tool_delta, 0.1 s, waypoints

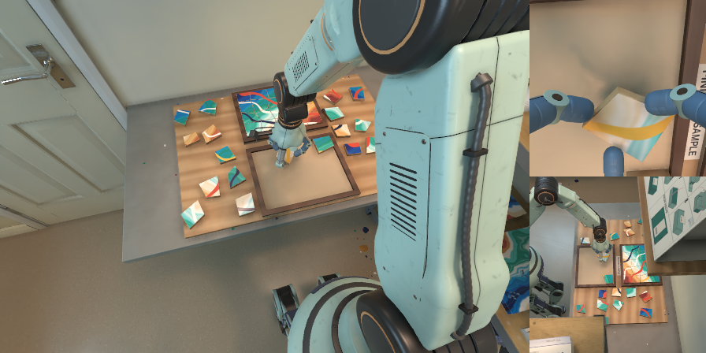R 60 616 418, -1 100 0, 33 1 94, 48, tips 0 -29 136, 30 14 138, -31 14 138. Base. Camera 685, 0 87 49, 100 0 0

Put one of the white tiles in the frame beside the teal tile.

R438525500500499464486t500501499i490498497m510498496 B500500500
